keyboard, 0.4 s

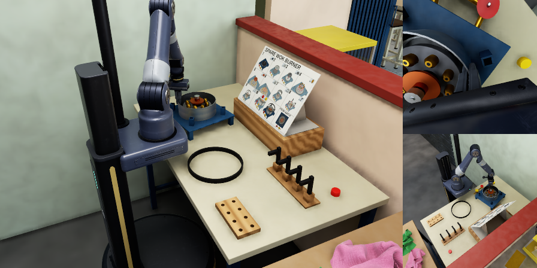R -137 850 1697, 1 100 0, -98 1 22, 1. Base. Camera 965, -1 53 85, 100 2 0

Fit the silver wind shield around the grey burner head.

> d1 f1 s1 x1
